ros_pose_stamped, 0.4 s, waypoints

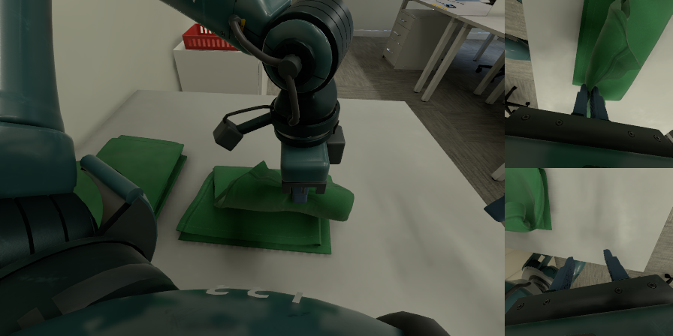R 414 -133 942, -18 19 -96, 68 -69 -26, 54. L 313 110 911, 13 -7 -99, 87 48 8, 8. Base. Head 35 45. Camera 96 46 1175, 58 41 -71, 57 -82 0
right_pose: {position: {x: 0.4144, y: -0.1325, z: 0.9424}, orientation: {x: -0.917, y: -0.377, z: 0.049, w: 0.124}}
right_gripper: {position: 0.0538}
left_pose: {position: {x: 0.3131, y: 0.1104, z: 0.9106}, orientation: {x: 0.509, y: 0.858, z: 0.003, w: 0.072}}
left_gripper: {position: 0.0075}
base: {forward: 0.0000, left: 0.0000, turn_left: 0.000}
head: {pan: 0.609, tilt: 0.785}

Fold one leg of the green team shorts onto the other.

right_pose: {position: {x: 0.4145, y: -0.1324, z: 0.9426}, orientation: {x: -0.917, y: -0.377, z: 0.049, w: 0.124}}
left_pose: {position: {x: 0.2924, y: 0.1009, z: 0.8706}, orientation: {x: 0.509, y: 0.857, z: 0.012, w: 0.075}}
left_gripper: {position: 0.0042}
base: {forward: 0.0001, left: -0.0002, turn_left: 0.000}
